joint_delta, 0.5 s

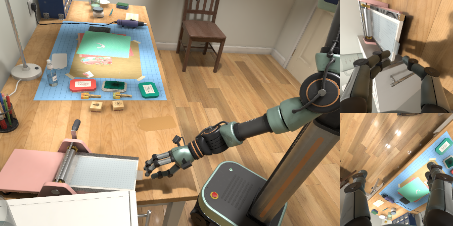R joints 53 0 55 0 -108 -90, 656 -237 1163, 0 0 -100, 0 100 0, 126, tips 0 -75 146, 12 74 147, -12 74 147. L joints -22 24 62 -69 -28 125, 303 586 832, 53 63 -57, -37 -43 -82, 26, tips 0 22 146, 12 -21 147, -12 -21 147. Torso joints 945. Camera 52 1000 1508, 36 -67 -65, -81 -57 13

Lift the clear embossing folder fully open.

R497500506500497500500 L543527481598524398501t500500500i500500500m500500500
